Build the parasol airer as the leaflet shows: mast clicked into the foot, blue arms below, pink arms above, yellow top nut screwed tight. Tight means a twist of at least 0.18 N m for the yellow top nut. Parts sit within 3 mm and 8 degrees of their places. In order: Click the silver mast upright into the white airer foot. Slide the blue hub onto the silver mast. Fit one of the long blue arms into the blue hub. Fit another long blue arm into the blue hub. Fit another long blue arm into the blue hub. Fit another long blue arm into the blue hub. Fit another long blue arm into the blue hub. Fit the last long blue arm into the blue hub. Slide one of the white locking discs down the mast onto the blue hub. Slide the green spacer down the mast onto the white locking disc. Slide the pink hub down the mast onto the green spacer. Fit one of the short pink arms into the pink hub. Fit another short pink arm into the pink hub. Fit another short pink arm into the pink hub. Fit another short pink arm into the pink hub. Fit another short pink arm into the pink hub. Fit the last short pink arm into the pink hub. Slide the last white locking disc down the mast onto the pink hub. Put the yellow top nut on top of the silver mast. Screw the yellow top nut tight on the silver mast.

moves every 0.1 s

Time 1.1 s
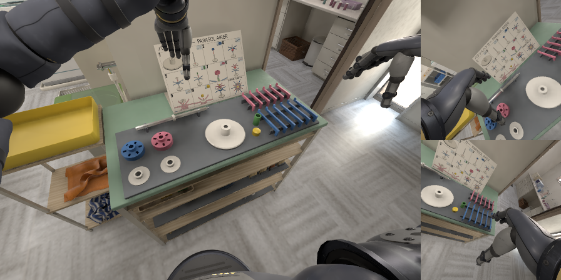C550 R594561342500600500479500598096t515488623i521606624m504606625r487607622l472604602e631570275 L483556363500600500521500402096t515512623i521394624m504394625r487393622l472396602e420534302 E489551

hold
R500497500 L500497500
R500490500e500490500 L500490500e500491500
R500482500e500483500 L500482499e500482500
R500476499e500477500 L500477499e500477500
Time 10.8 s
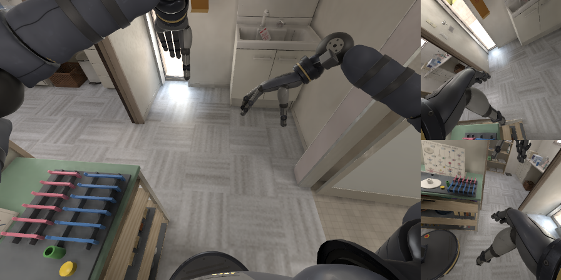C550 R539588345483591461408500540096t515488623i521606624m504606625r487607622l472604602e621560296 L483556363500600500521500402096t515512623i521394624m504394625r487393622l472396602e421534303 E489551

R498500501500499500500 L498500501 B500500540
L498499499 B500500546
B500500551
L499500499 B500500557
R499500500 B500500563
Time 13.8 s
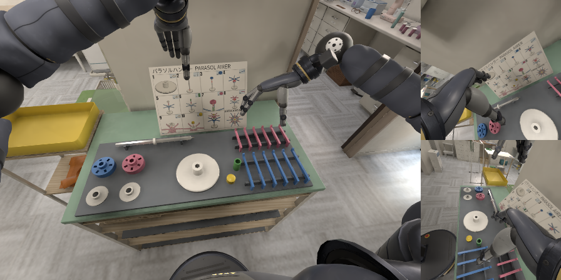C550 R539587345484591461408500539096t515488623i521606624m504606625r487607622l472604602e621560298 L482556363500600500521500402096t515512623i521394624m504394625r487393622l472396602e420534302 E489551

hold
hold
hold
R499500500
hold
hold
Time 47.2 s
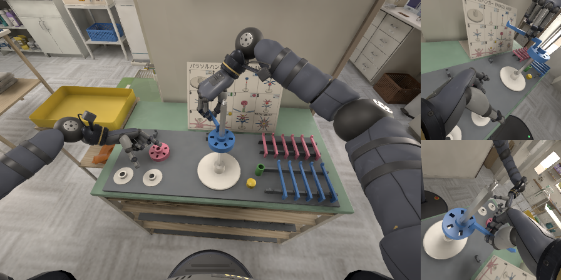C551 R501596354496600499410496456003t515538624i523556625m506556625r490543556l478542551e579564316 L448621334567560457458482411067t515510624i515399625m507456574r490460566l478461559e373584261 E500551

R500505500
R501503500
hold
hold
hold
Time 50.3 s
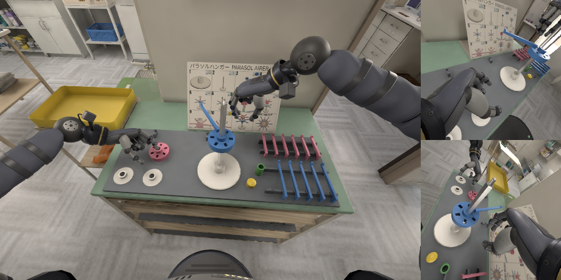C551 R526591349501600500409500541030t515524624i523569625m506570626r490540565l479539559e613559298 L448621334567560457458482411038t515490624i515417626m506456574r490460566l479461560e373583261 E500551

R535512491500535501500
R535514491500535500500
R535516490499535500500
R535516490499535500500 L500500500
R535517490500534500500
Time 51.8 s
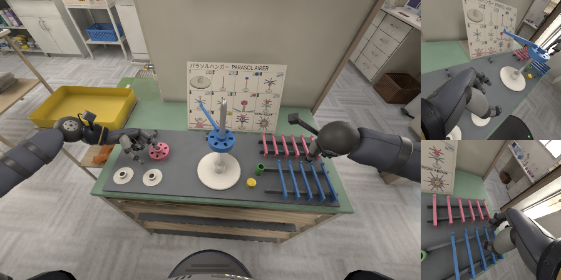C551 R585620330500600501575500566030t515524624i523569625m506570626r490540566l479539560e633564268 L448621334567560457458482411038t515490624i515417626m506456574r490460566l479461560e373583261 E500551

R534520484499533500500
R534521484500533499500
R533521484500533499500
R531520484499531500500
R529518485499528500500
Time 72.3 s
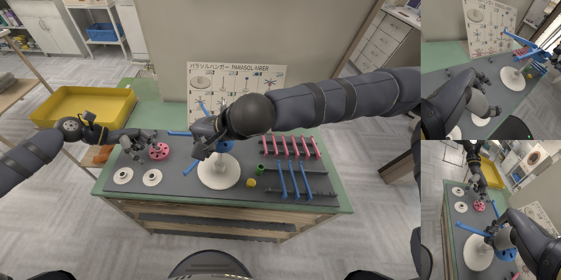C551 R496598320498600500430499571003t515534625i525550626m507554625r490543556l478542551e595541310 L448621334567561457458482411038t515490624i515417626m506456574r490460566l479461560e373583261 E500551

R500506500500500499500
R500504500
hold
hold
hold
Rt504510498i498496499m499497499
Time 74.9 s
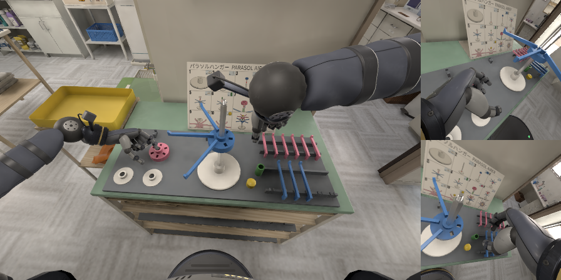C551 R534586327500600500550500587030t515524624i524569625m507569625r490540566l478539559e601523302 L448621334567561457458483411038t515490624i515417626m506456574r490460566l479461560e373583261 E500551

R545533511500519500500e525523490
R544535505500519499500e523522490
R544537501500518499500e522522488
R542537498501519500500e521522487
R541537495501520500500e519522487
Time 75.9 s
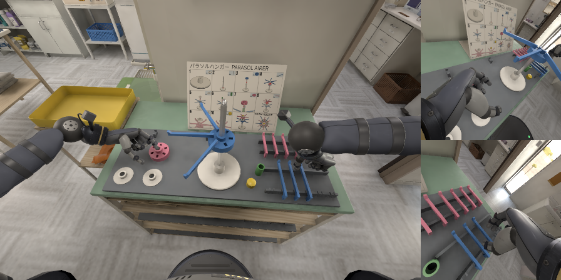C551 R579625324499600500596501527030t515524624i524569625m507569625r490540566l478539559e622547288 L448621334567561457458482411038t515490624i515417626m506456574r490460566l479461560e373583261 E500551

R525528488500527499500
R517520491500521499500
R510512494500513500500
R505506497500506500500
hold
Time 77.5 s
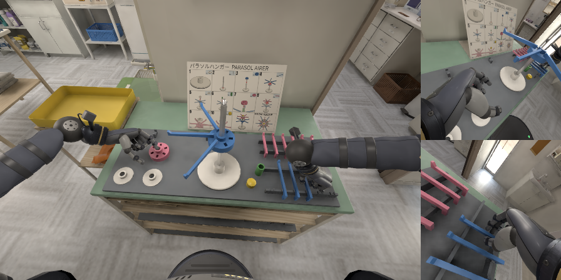C551 R587645321500600500600500494011t515534625i524561625m507559625r490540566l478539559e622558289 L448621334567561457458483411038t515490624i515417626m506456574r490460566l479461560e373583261 E500551

Rt500505500i500495500m500495500
R500500500t500505500i500495500m500495500
Rt500500499i500495500m499500500
Rt500503499i500499500m499498499
Rt500509497i499498499m499496498r500500499
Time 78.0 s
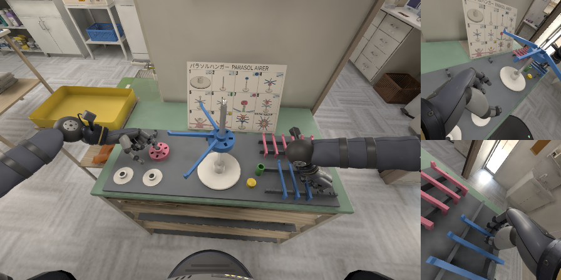C551 R587645321500600500600500494006t515535625i524556626m506556626r490540566l478539559e622558289 L448621334567561457458483411038t515490624i515417626m506456574r490460566l479461560e373583261 E500551

Rt501515495i499496498m500493497r500500497l501500497
Rt502517494i499494497m500492496
R500498500r500500497
R500489500t501515495r500500497l501500498
R500479500l500500498
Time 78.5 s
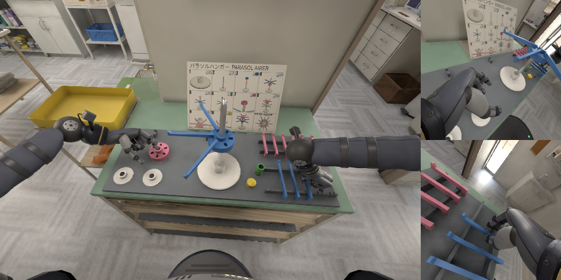C551 R587643320500600500600500494003t515538624i524556625m507556625r490540562l479539556e622557288 L448621334567560457458482411038t515490624i515417626m506456574r490460566l479461560e373583261 E500551

R500474499r500500497l500500498e506486494
R500476499r500500497l500500498e505486495
R500485500
Rr500501498l500501498
hold
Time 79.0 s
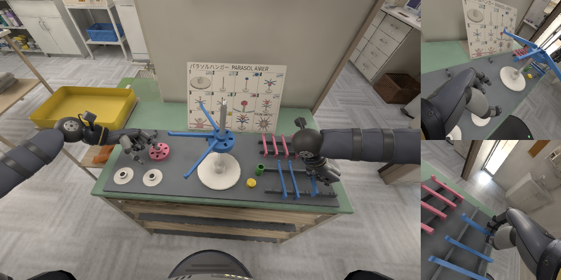C551 R587634320500600500600500494003t515538624i524556625m507556625r491540558l479540553e624553286 L448621334567560457458483411038t515490624i515417626m506456574r490460566l479461560e373584261 E500551

hold
R498498502500494500500r499501499l500501499
R496494506500487500500
R493490511500477500500
R490486516500467500500i498493498r500501499l500501499
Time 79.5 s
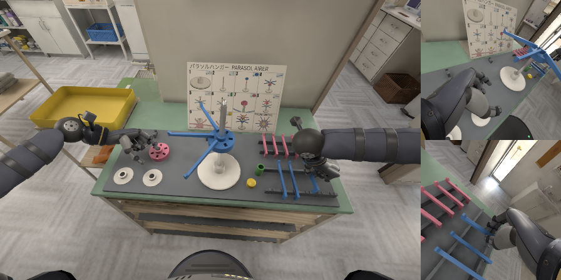C551 R585632323500600500599500514003t515538624i524556625m507556625r490541557l478541552e624552286 L448621334567560457458482411038t515490624i515417626m506456574r490460566l479461560e373584261 E500551

R487483518500461500500e508487489
R486482518500459500500e509486486
R484481517500459500500e510490483
R483481515500459500500e510491481
R482480513501459500500e511492478
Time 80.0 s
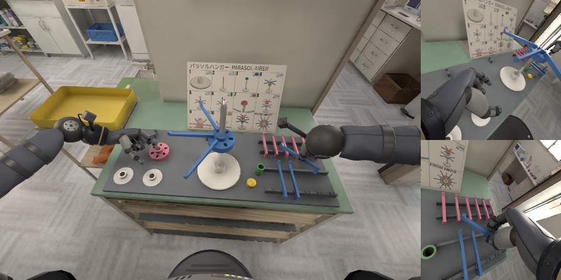C551 R577622333500600499563500578003t515538624i524556625m507556625r490542556l478542551e629545278 L448621334567560457458483411038t515490624i515417626m506456574r490460566l479461560e373584261 E500551

R480479510501459501500e511495476
R479478506500459501500e512496475
R478478502500459501500e509496478
R477477498500459501500
R475477494500460500500
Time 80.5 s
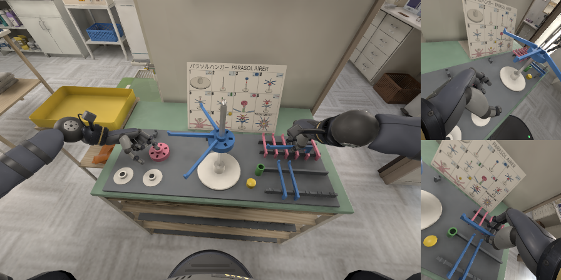C551 R566610335501600500490500600003t515538624i524556625m507555625r490542556l478542551e634543267 L448621334567561457458483411038t515490624i515417626m506456574r490460566l479461560e373584261 E500551

R474477491500461501500
R473477488500462501500
R473477486500462501500
R471478484499462501500e496488507
R470479484499463501500e492486514
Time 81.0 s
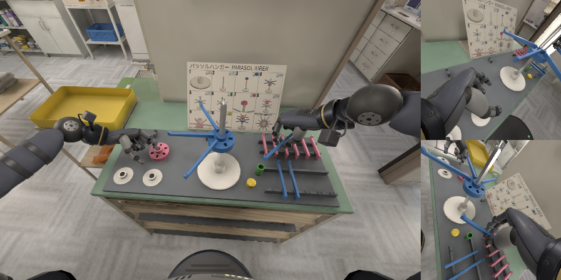C551 R551598328501600501427500568003t515538624i524556625m507555625r490542556l478542551e634539267 L448621334567561457458482411038t515490624i515417626m506456574r490460566l479461560e373584261 E500551

R469481483499463501500e490488519
R468483482499463501500
R466486482499463500500
R464490485499463500500
R463495488499463501500e473495540
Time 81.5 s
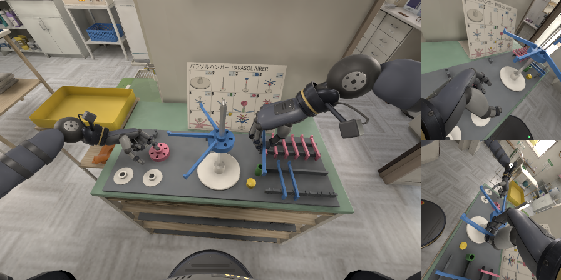C551 R534590320501600501400501506003t515538624i524556625m507555625r490542556l478542551e625534281 L448621334567561457458483411038t515490624i515417626m506456574r490460566l479461560e373584261 E500551

R462502492499465502500e469500542
R464508496500469503500e467505540
R473509499500477503500e474508530
R484507500500486502500
R493504500500494501500
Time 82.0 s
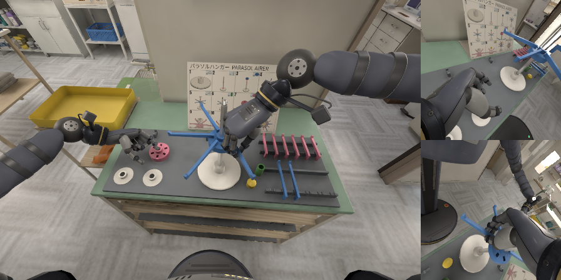C551 R518593317497600500410497457003t515538624i524556625m507555625r490542556l478542551e611535298 L448621334567560457458482411038t515490624i515417626m506456574r490460566l479461560e373583261 E500551

hold
R500499500
hold
hold
hold
R501501500499499500500
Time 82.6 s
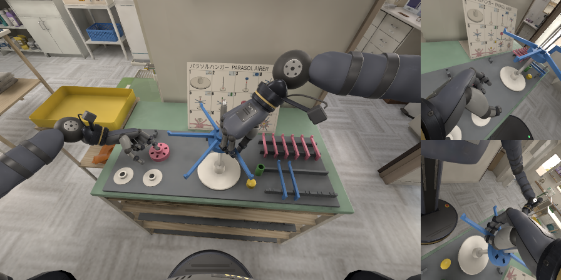C551 R517593317496600500410497456003t515538624i524556625m507555625r490542556l478542551e610536299 L448621334567560457458482411038t515490624i515417626m506456574r490460566l479461560e373584261 E500551

R501503499498498499500
R500504500
R500504500
R500504500
R500504499
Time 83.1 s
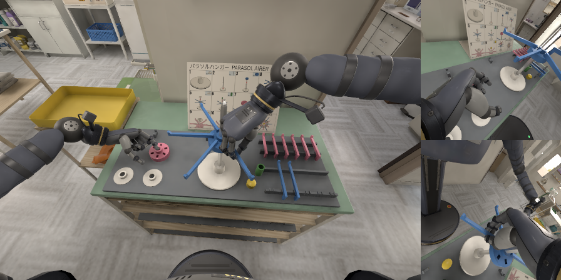C551 R517595317497600498411497455003t515538624i524556625m507555625r490542556l478542551e610537300 L448621334567560457458482411038t515490624i515417626m506456574r490460566l479461560e373584261 E500551

R500505499
R500506500
Rt501514495r500501499
hold
hold
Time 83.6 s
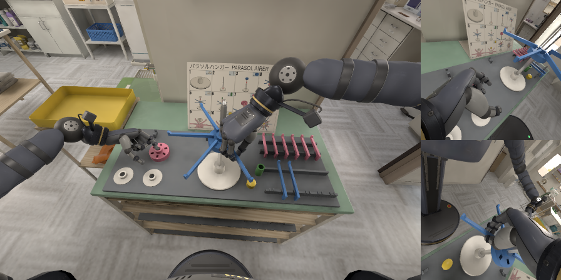C551 R517597317497600498411497455003t515538624i524556625m507555625r490543556l478542551e610538300 L448621334567560457458482411038t515490624i515417626m506456574r490460566l479461560e373584261 E500551

R500501500499500500500
R500502501498500499500
R500505501498499499500
R500506500
R500507500500500500500
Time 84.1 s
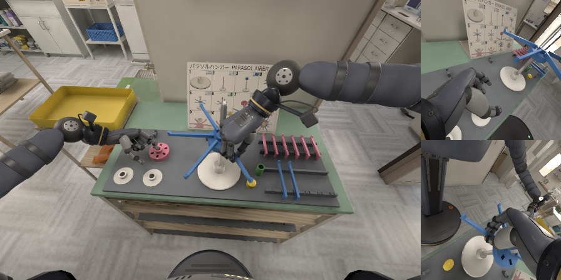C551 R517599317498600496411496454003t515538624i524556625m507555625r490543556l478542551e609539301 L448621334567560457458482411038t515490624i515417626m506456574r490460566l479461560e373584261 E500551

R501506500
R501504500501500500500
hold
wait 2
R500499500t500507498i499496498m499496498
Rt499500500i500499500m500499500
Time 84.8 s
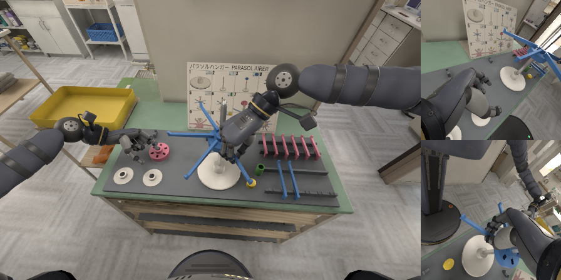C551 R517600318498600497411497454003t515537624i524556625m507555625r490543556l478542551e609540301 L448621334567561457458483411038t515490624i515417626m506456574r490460566l479461560e373584261 E500551

R500499500t500499500i500502500m500502500
R500499500t500498500i500503500m500503500
R500498500t500497500i500504500m500504500
R500496500t500492500i500508500m500508500r500499502l500499501
R500488499t500489500i500510500m500511500r500498506l501497503
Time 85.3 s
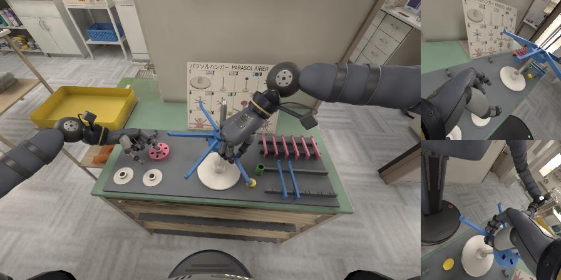C551 R517599317498600497411497454013t515533625i524561625m507560626r490543556l478542551e609540301 L448621334567560457458482411038t515490624i515417626m506456574r490460566l479461560e373584261 E500551

R503480498500501500500r500499504l500499504e504488494
R516474494502504499500r500497504l500499503e516484482
R530475489503508498500r500499505l500499506e529487469
R542492492502511499500e535499462
R548513498501513499500
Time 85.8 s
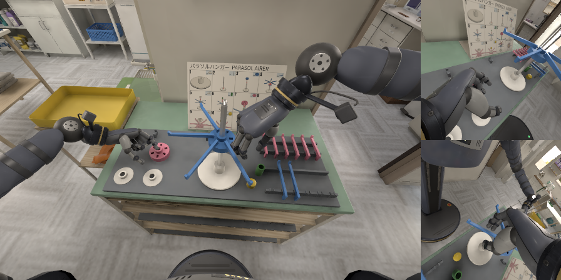C551 R527589315499600500408500462030t515524625i524569625m507569625r490540563l478539557e620535289 L448621334567560457458483411038t515490624i515417626m506456574r490460566l479461560e373584261 E500551

R546530503500513500500r500500502l501500501
R540539505499512500500
R536544505499512499500
R533546505500512499500e513515477
R532547505501511500500
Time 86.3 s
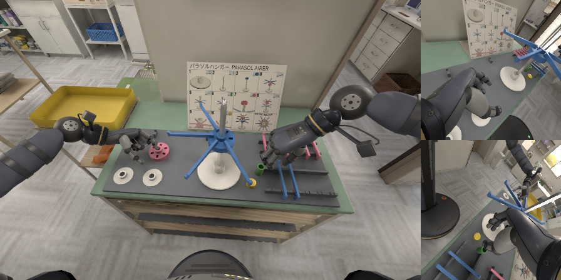C551 R551610317500600499401500487030t515524625i524569625m507569625r490540566l479539559e632545273 L448621334567560457458483411038t515490624i515417626m506456574r490460566l479461560e373583261 E500551

R531547505501510500500
R528546504500510499500
R524542504500509499500
R517531503501507500500
R511519501501504500500
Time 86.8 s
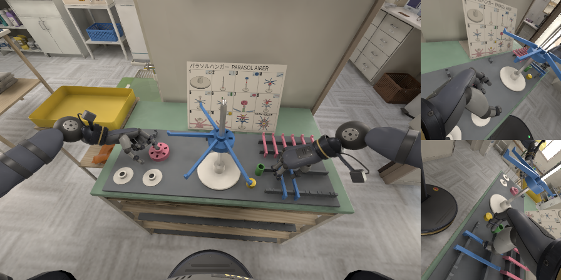C551 R564633319500600500400500504030t515524625i524569625m507569625r490540566l479539559e635553266 L448621334567561457458482411038t515490624i515417626m506456574r490460566l479461560e373583261 E500551

R505508500500502500500
R501502500
hold
hold
hold
hold
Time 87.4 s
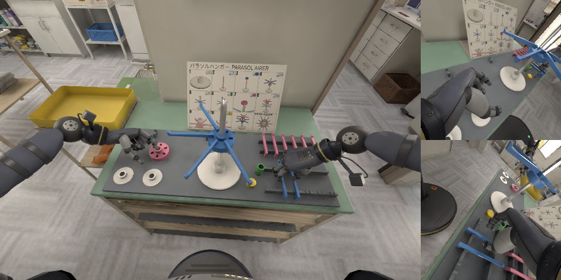C551 R566635319500600500400500506030t515524625i524569625m507569625r490540566l479539559e635553266 L448621334567561457458482411038t515490624i515417626m506456574r490460566l479461560e373583261 E500551

R500508500t500506500i500495500m499494500
R500516500e497501508
R500520500t500506500i500495500
R500518501t500505500i500495500m500494500
R500514499t500505500i500495500m500495500
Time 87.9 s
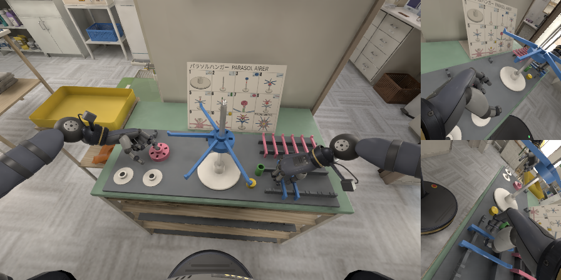C551 R565644319500600500400500506016t515531625i524562625m506562626r490540566l479539559e634555269 L448621334567560457458482411038t515490624i515417626m506456574r490460566l479461560e373584261 E500551

R500509500t500505500i500495500m500494500
R500504500t500505500i500495500m500494500
Rt500505500i500495500m500494500
Rt500506500i500495500m500494500
Rt500501499i500494500m500500499
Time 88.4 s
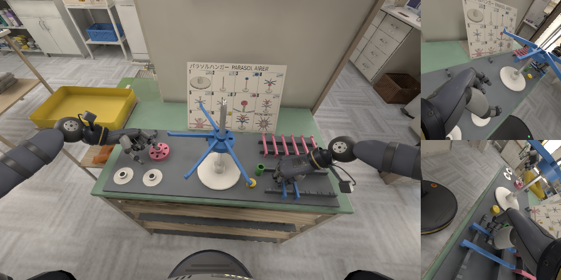C551 R565645320500600500400500506005t515536626i524556626m506555627r490540566l479539559e633556270 L448621334567560457458483411038t515490624i515417626m506456574r490460566l479461560e373584261 E500551

Rt500506498i499498499m500497498
Rt501512496i499496498m500495497r500501498l500501499
Rt501517494i498495497m500492496r500500497l500500497
Rt502517494i499493497l501500497
Rm499492496r500500497l501500497
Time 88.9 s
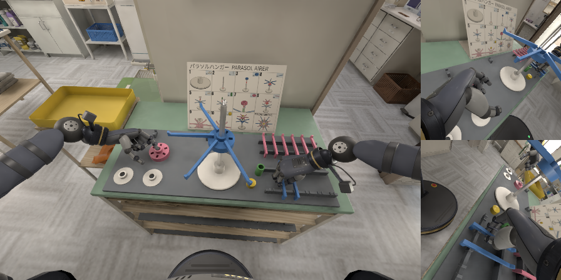C551 R566645320500600500400500506003t516537624i524556626m507555625r490540563l479539557e633556270 L448621334567561457458482411038t515490624i515417626m506456574r490460566l479461560e373584261 E500551

R500498500t501515495r500500497l501501498
R500489500l500500498
R500479500r500500497l500500498
R500475499
R500476499r500501497l500501498
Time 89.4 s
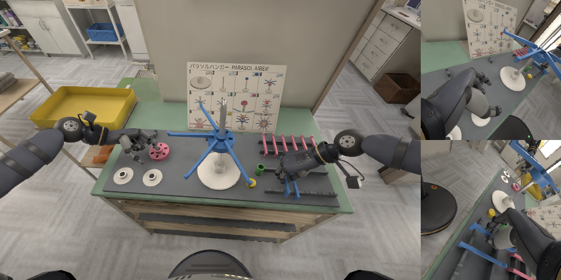C551 R565637319500600500400500506003t515537625i524555625m506555626r491540559l479540554e634554267 L448621334567560457458483411038t515490624i515417626m506456574r490460566l479461560e373584261 E500551

R500485500
R500495500
Ri498493497r499501499l500501499
hold
R499498501
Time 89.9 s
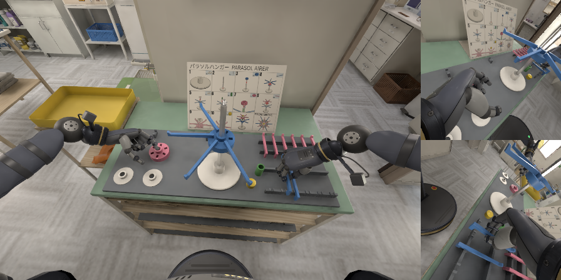C551 R566634319500600500400500506003t515537625i524556625m506555625r490541557l478541552e635553266 L448621334567560457458482411038t515490624i515417626m506456574r490460566l479461560e373584261 E500551

R496492504500501500500r500501499l500501499
R491484508500503500500
R482471515500506500500e496488511 Le500500501
R475459522500509500500e492483518
R470452526500511500500
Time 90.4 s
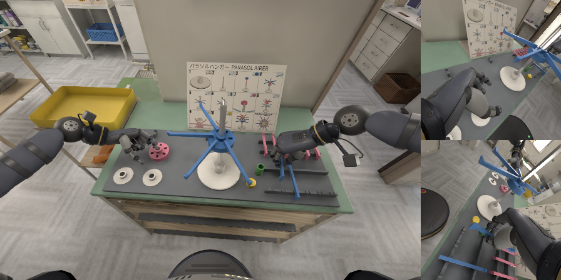C551 R558622326500600500401500515003t515537625i524556625m506555625r490542556l478542551e633548270 L448621334567561457458482411038t515490624i515417626m506456574r490460566l479461560e373583261 E500551

R468452527500511500500
R466452528500512500500
R465454528501512500500e480473528
R463457529501513500500e476471529
R460462529500514500500e471471530
